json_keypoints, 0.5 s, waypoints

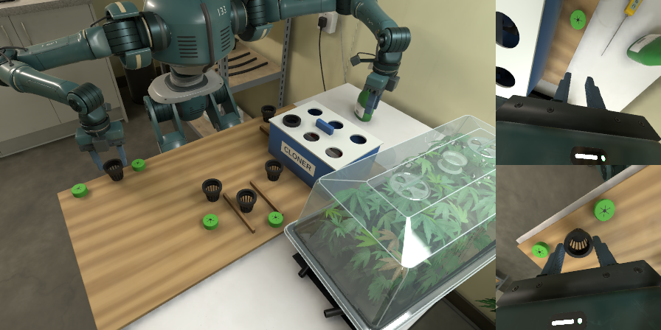R 258 -383 83, 1 0 -100, 24 97 1, 53. L 517 359 164, -2 1 -100, -28 96 2, 28. Base. Camera 1003 -400 681, -61 39 -68, 53 85 1
{"right": {"points": [257.3, -383.3, 202.5, 249.4, -418.4, 82.3, 267.2, -347.2, 82.8]}, "left": {"points": [518.7, 357.8, 284.2, 509.9, 382.0, 164.6, 523.3, 336.2, 163.8]}, "base": [0.0, 0.0, 0.000]}

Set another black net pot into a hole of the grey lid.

{"right": {"points": [333.1, -228.3, 266.5, 316.3, -259.9, 146.5, 349.7, -196.6, 146.5]}, "left": {"points": [518.8, 357.9, 284.0, 510.0, 382.1, 164.4, 523.3, 336.3, 163.6]}, "base": [0.0, -0.1, 0.000]}
